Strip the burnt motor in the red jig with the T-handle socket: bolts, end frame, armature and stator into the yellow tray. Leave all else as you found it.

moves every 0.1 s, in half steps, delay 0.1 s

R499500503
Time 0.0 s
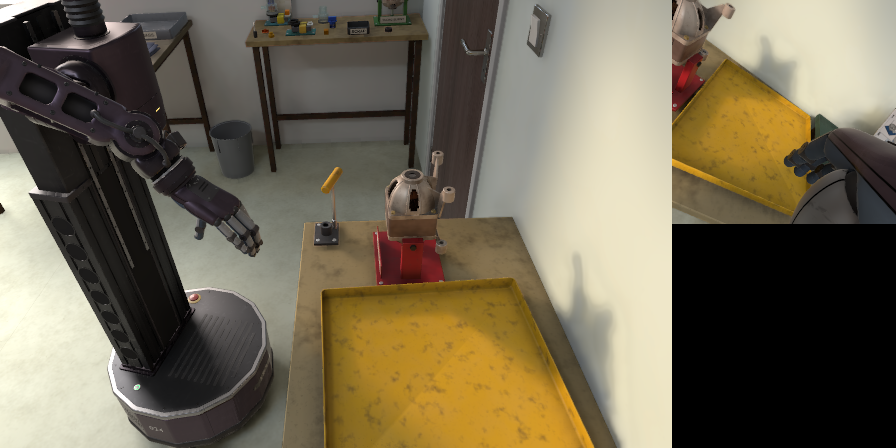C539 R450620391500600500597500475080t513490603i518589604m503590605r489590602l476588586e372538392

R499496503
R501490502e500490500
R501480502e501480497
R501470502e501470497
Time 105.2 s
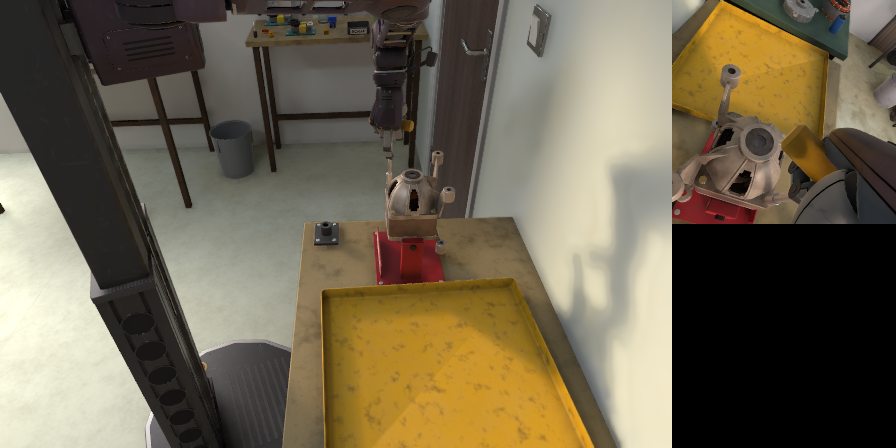C539 R526621468523593527466534413055t511489603i517534555m504581605r492529551l484527551e516537423

R502472487500578500500e504486489
R499466484500594500500e506472485
R497462480500606498500e508470476
R493460481500610500500e510470466
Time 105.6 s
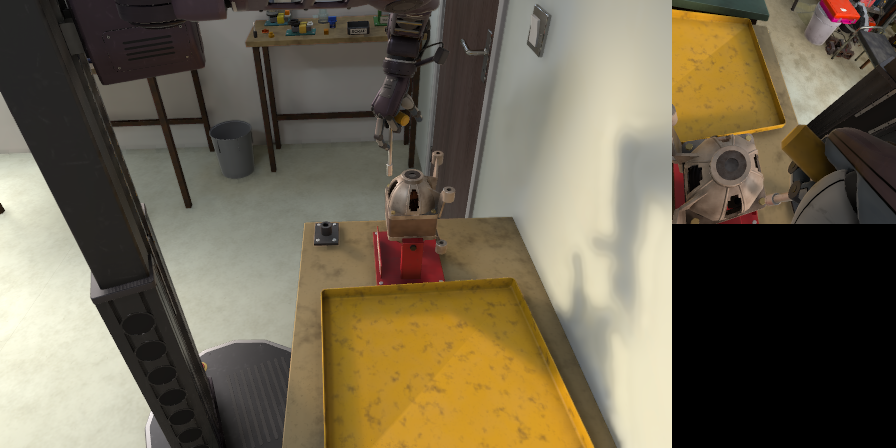C539 R527615464536593507419535453055t511489603i517534555m504581605r492529551l484527551e517532419

R491460481500612500500e511476456
R489464484500612500500
R487468486500612500500
R490476490500610500500
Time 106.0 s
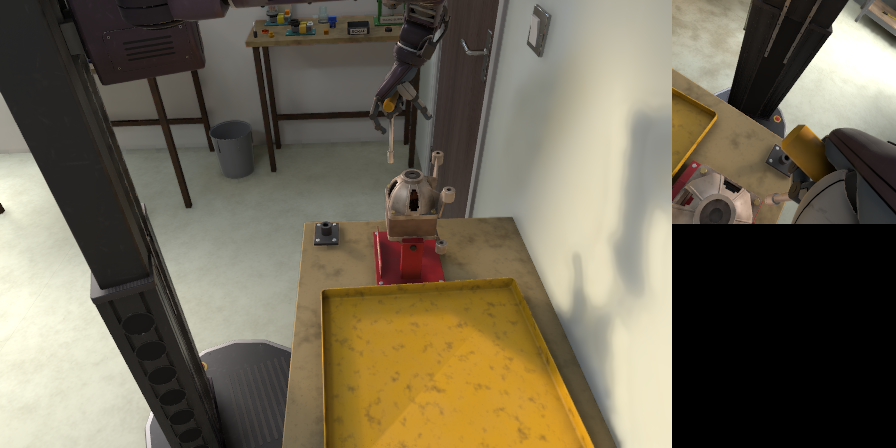C539 R525607459530593479410535528055t511489603i517534555m504581605r492529551l484527551e519528408

R497482492500612500500e500474453
R502490498500612500500e497470462
R505494503500614500500e498480464
R507498507500612500500e497492462
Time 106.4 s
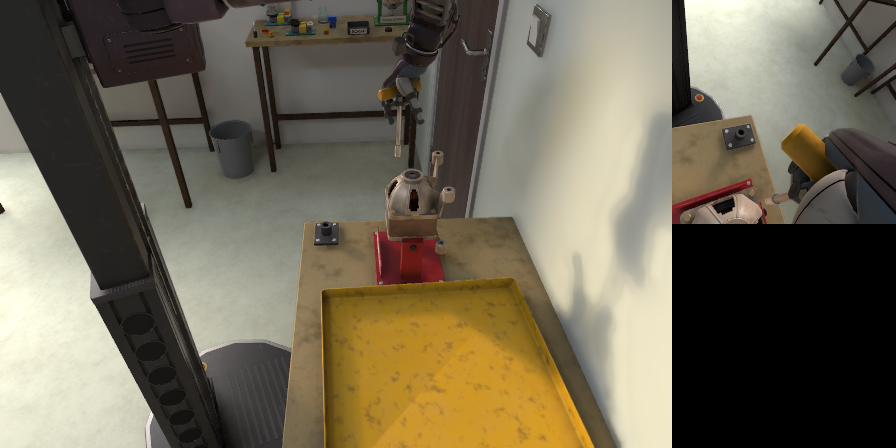C539 R525605457504593464461535585055t511489603i517534555m504581605r492529551l484527551e519523400

R508500509500610500500e498504466
R510500512500610500500e497506470
R513498516502612500500e499502482
R518498519502614500500e499500496
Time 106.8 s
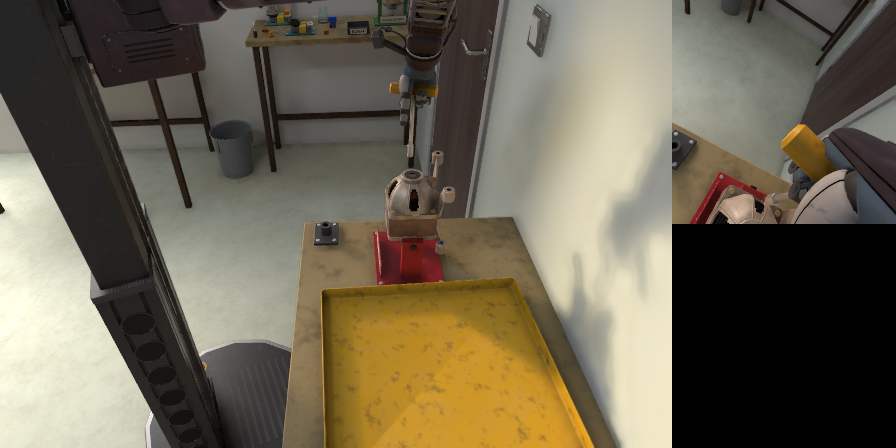C539 R527605460477593472535535587055t511489603i517534555m504581605r492529551l484527551e519523394

R522498521500614500500e501502506
R524498522500612500500e502502522
R528500524500614498500
R528508520500612498500
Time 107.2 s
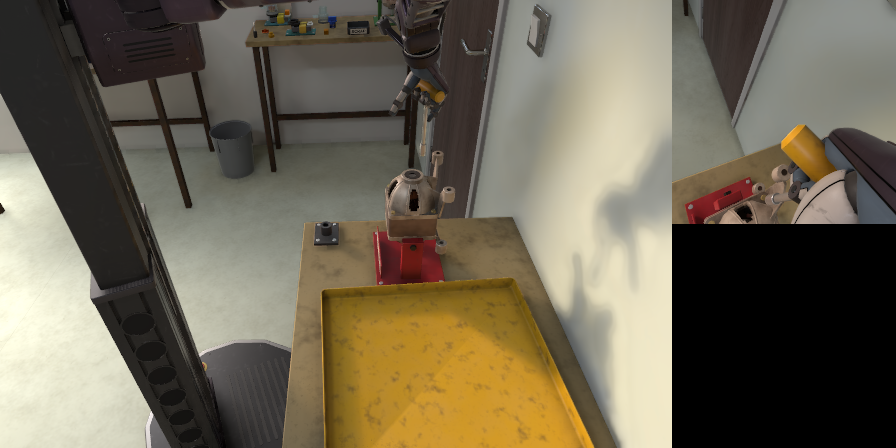C539 R532605465464593498588535533055t511489603i517534555m504581605r492529551l484527551e519524399

R525512518502614498500
R521522515502614498500e501520551
R518528513500614500500e499526555
R516532509500614500500e496530560
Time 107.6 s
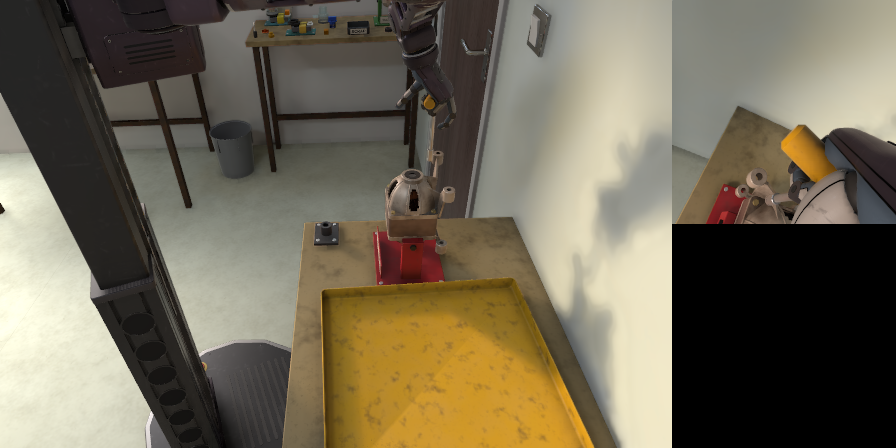C539 R538610469475593526583535457055t511489603i517534555m504581605r492529551l484527551e519529409

R515532506500610498500e493532554
R514532502500602498500e492534546
R512526498500590500500e491526542
R508518497500564500500e492508536
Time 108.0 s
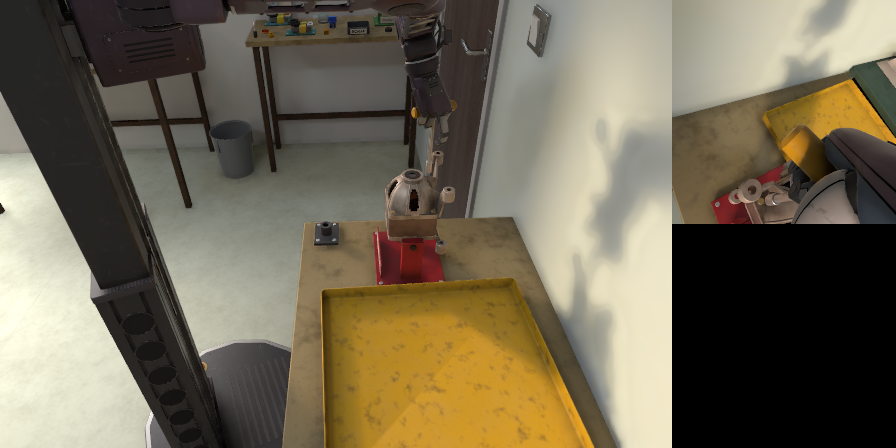C539 R542617470499593536531535412055t511489603i517534555m504581605r492529551l484527551e517535419

R504510499500542498500e494504523
R500504500500520498500e498506511
hold
hold
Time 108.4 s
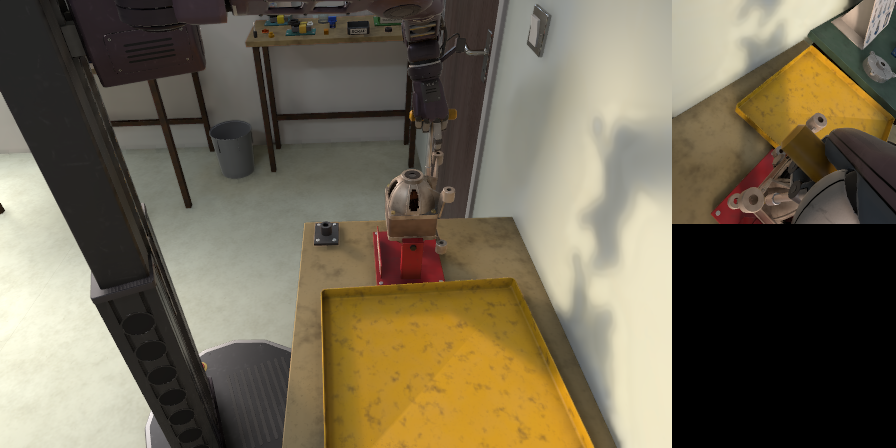C539 R544618469507593536514535407055t511489603i517534555m504581605r492529551l484527551e517536422

hold
R496504501
R496508503
R498516502
R498520502
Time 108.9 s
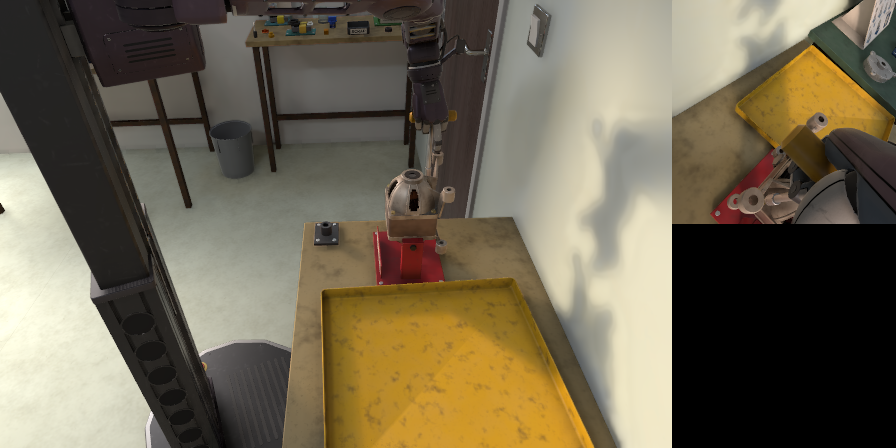C539 R544620469507593536514535407055t511489603i517534555m504581605r492529551l484527551e516538422

R498516500
R498510500
R498506500
R496504503
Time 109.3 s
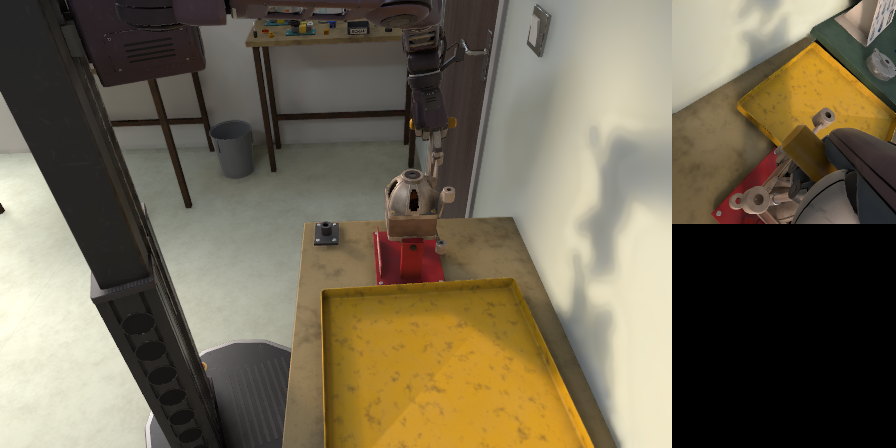C539 R544624469507593536514535407055t511489603i517534555m504581605r492529551l484527551e516540423

R496502503
R498502500
R498504500
hold
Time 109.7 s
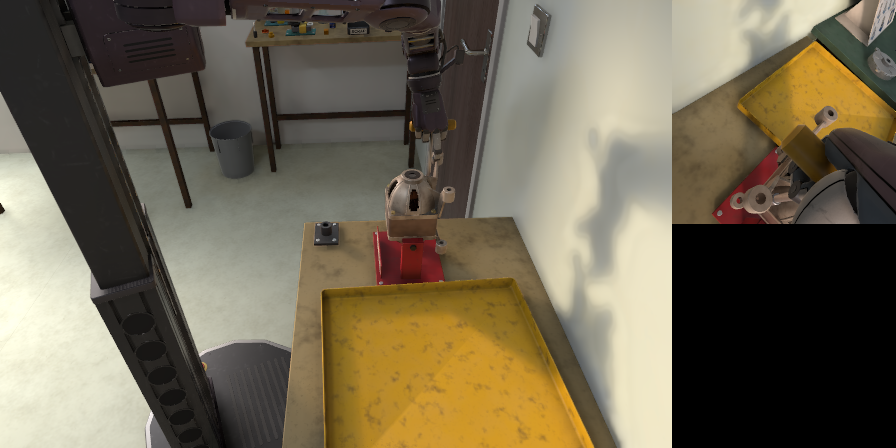C539 R544625469507593536514535407055t511489603i517534555m504581605r492529551l484527551e516541423

R496500501
hold
hold
R496498501500498500500
R496498503500492500500
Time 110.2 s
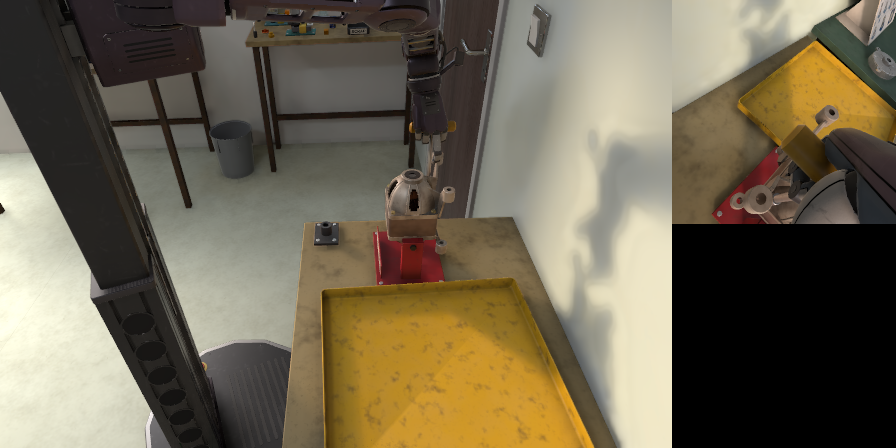C539 R544625469507593536514535407055t511489603i517534555m504581605r492529551l484527551e516541423

R494500503500484500500
R492500503500476500500
R492500503500468500500
R490500504500462500500i501501498r500503497
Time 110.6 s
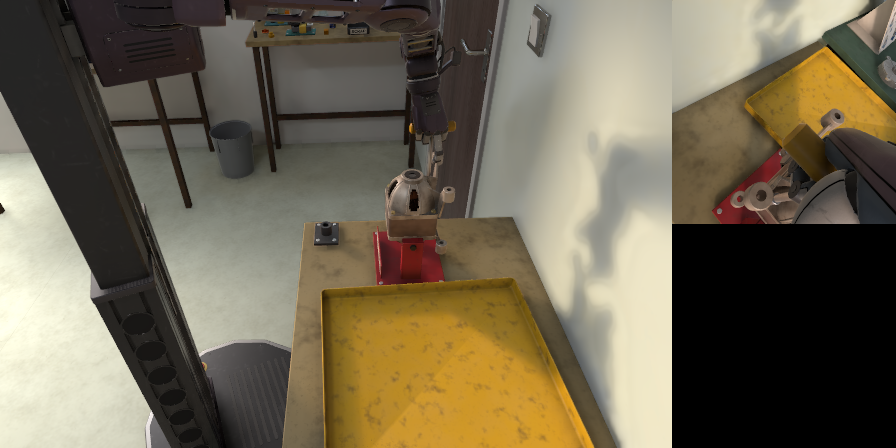C539 R543625470502593537526535410055t511489603i517534555m504581605r492529552l484527551e516540422

R490500502500458500500i501502497r499503497
R490500502500456500500r499502496e504502479
R488500502500450500500i500501495r498502496e504500479
R488500502500446500500r497502497e504494479
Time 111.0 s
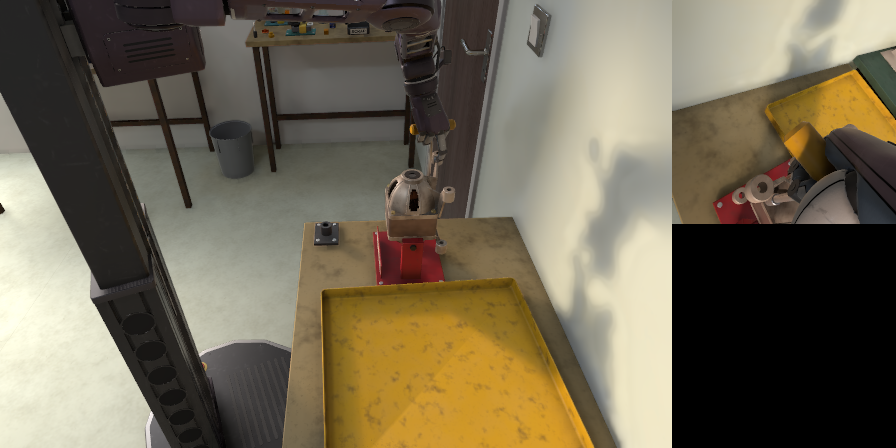C539 R541625470492593536549535420055t511489603i518534555m504581605r492528552l484526551e517540418

R488500500500436500500r498503498e506490477
R484498499500424500500i499502496e507486470
R481498495500406500500e506496454
R482498491500394500500e506498450
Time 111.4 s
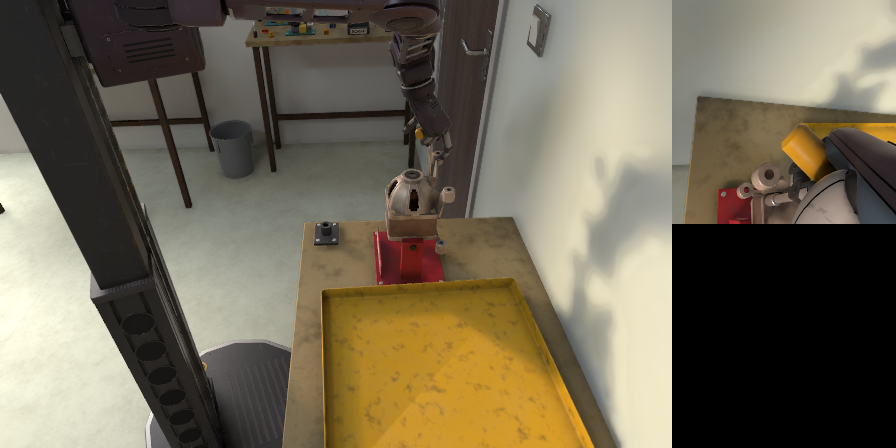C539 R538625470476593527582535454055t511489603i517534554m504581605r491529551l483527550e518538412

R483498487500386500500e504498451
R485498484500384500500e502502451
R489498484500388500500
R491498485500390502500i501503499r501503498
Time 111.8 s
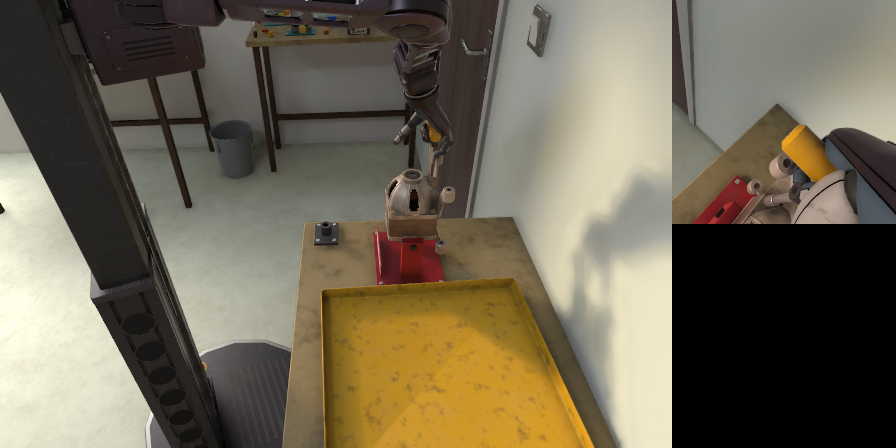C539 R535625465464593501589535529055t511489603i516533554m501582605r491529551l483527551e519538402

R494498489498394502500i502504500m506498501r502504498
R500498486498398500500i502504500m503499500r503504498
R506498485500398500500i502504499m501500500
R509498482500394500500i501503498m498500500r500503498
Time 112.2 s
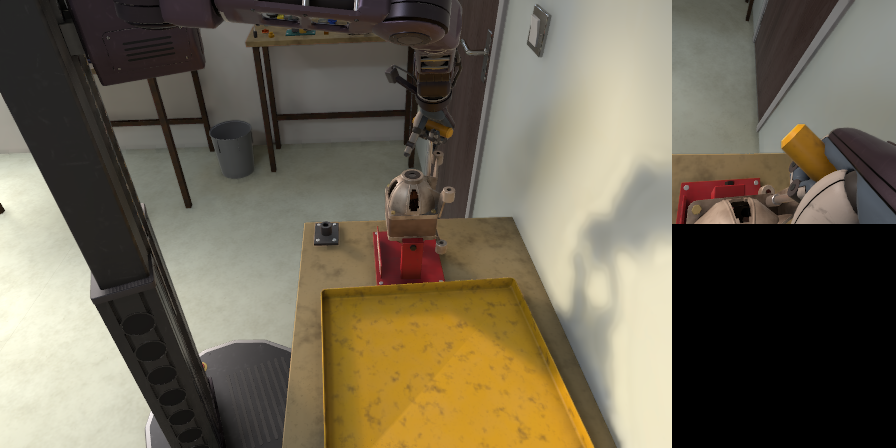C539 R535625461473593474544536582055t511489603i518535556m505580605r494530551l484527551e518541400

R511500484500386500500i500502496r498503498
R514500489500382500500
R515498495500382500500
R516498499500382498500e494514558
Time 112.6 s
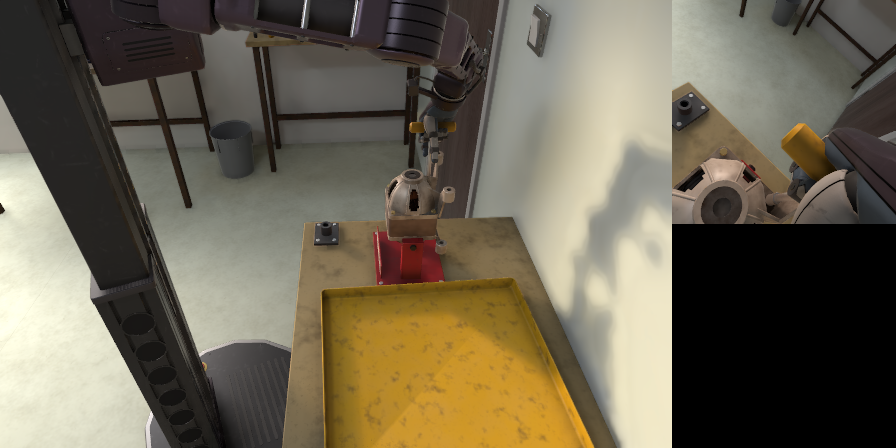C539 R539625457499593463470535588055t511489603i518535555m503580605r493530552l484527551e517548406

R517498503502380498500e493506566
R517498507500380500500e489498575
R516498511500382500500e486496573
R515496516500382498500e487494563
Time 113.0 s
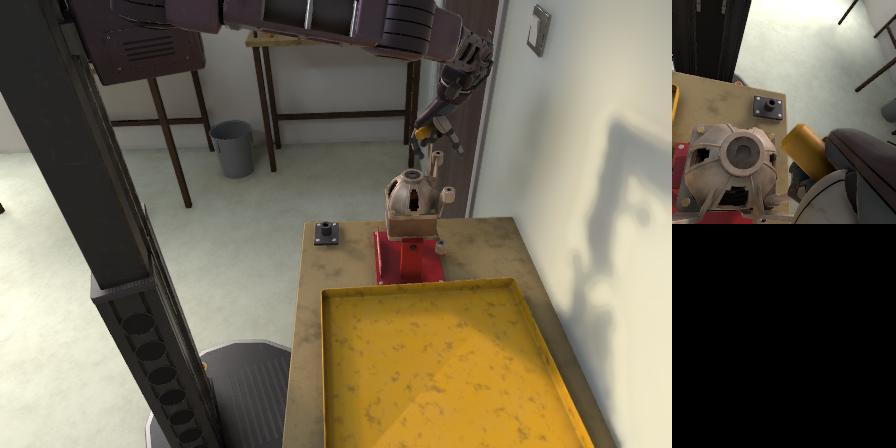C539 R544625459528593477412534533055t511489603i518534555m503580605r493529551l484527551e515549420

R511496518500382498500e488490551
R507496519500380498500e492484534
R501496520500386498500e499486518
R497498521500394498500e501484508
